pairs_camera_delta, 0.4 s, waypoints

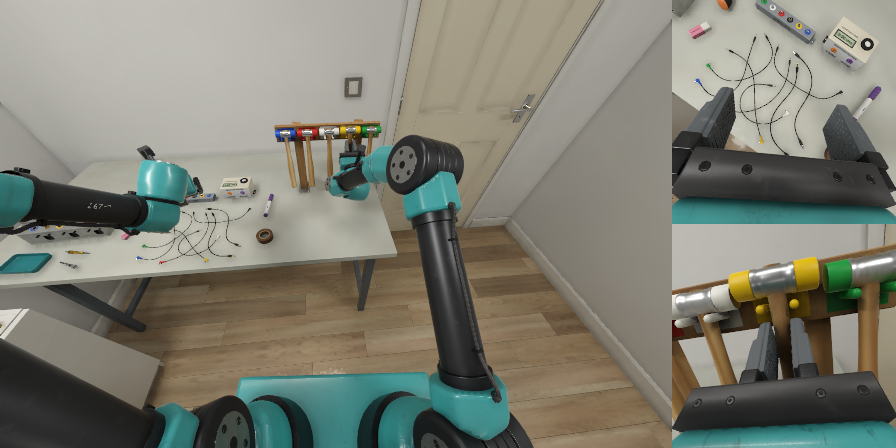R 54 -303 869, -9 -93 35, 100 -7 7, 17. L -458 -91 653, -45 0 89, 83 -36 42, 94. Camera 680, 0 -67 -74

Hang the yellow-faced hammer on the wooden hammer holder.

R: position x=-1 y=-1 z=+10 grip=-17 | L: position x=+0 y=+0 z=+0
